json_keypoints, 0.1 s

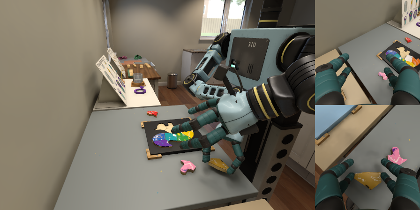R 316 243 46, 42 37 -83, 65 -76 0, 60, tips 19 -38 131, 19 38 131, -19 40 131, -19 -39 131. L 447 296 230, 62 -53 -57, -65 -76 0, 81, tips 19 49 131, 19 -49 131, -19 -49 131, -19 48 131. Base. Camera 579 593 422, -17 -90 -41, -98 18 1
{"right": {"points": [265.4, 199.6, 145.3, 290.0, 273.6, 45.8, 342.0, 213.4, 45.7], "thumb": [18.6, -38.1, 131.0], "index": [18.6, 37.6, 130.9], "middle": [-18.6, 39.6, 131.0], "ring": [-18.6, -39.3, 131.0]}, "left": {"points": [372.5, 359.6, 298.6, 414.8, 257.3, 230.0, 480.2, 334.5, 229.7], "thumb": [18.6, 48.8, 131.3], "index": [18.6, -48.6, 131.1], "middle": [-18.6, -48.8, 131.3], "ring": [-18.6, 48.4, 131.4]}, "base": [0.0, 0.0, 0.000]}

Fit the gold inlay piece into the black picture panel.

{"right": {"points": [275.8, 174.1, 173.6, 300.5, 248.7, 74.5, 352.3, 187.8, 73.8], "thumb": [18.6, -38.8, 131.0], "index": [18.6, 38.2, 130.9], "middle": [-18.6, 36.2, 131.8], "ring": [-18.6, -36.3, 131.0]}, "left": {"points": [372.5, 359.4, 298.5, 414.8, 257.2, 229.9, 480.1, 334.4, 229.6], "thumb": [18.6, 48.5, 131.1], "index": [18.6, -48.5, 130.8], "middle": [-18.6, -48.9, 131.3], "ring": [-18.6, 48.1, 131.3]}, "base": [-0.2, -0.2, 0.000]}
